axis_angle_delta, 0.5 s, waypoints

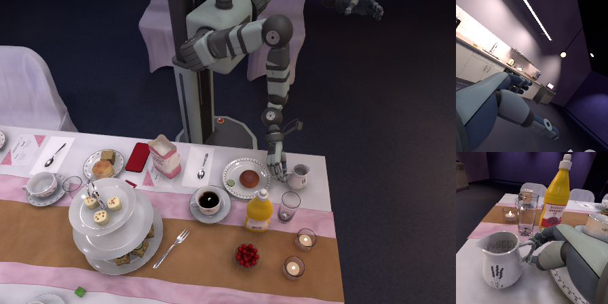R 511 -357 54, 68 -10 -73, -4 -100 9, 17, tips 3 37 102, 18 66 105, 3 67 105, -9 38 96. L 519 102 416, 27 -96 6, -94 -28 -18, 81, tips 13 10 103, 18 -89 104, 3 -89 105, -11 -90 102. Camera 587 -920 867, -29 53 -80, 87 49 1

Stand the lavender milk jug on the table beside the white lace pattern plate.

right position: -1.9 -1.2 3.5; gripper: 1.7; thumb: 0.0 0.0 0.0; index: 0.0 -0.1 0.1; middle: 0.0 0.0 0.0; ring: 0.0 0.0 0.0
left position: 0.0 0.0 0.0; rotation: 0.84 -0.53 0.14 0.1
